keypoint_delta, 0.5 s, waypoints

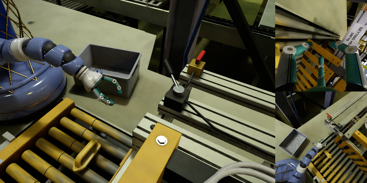R -91 614 596, 76 58 -31, 45 -80 -40, 55, tips 0 -35 147, 31 18 147, -30 18 146. Camera 935, 1 69 72, 100 -2 0

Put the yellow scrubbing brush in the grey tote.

R359648432481507470494498484t500500500i500500500m500500500
